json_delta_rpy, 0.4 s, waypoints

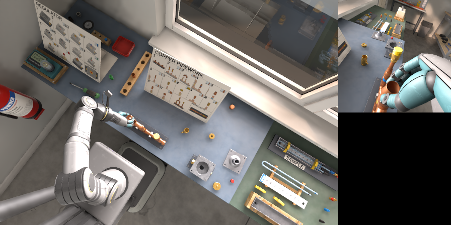R 358 94 253, 41 -9 -91, -23 -97 0, 16, tips 13 24 105, 18 53 106, 3 53 105. Base. Camera 316 -131 1176, 17 9 -98, 55 -84 2

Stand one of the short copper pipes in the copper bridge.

{"arm": {"position": {"x": -9.3, "y": -11.6, "z": -2.3}, "rotation": {"roll": -0.2, "pitch": 0.1, "yaw": -1.4}, "grip": 0.02, "thumb": {"thumb_x": 0.0, "thumb_y": 4.0, "thumb_z": -1.0}, "index": {"index_x": 0.0, "index_y": -2.0, "index_z": -1.0}, "middle": {"middle_x": 0.3, "middle_y": -2.1, "middle_z": -0.4}}, "base": {"forward": -0.3, "left": -0.3, "turn_left": 0.0}}
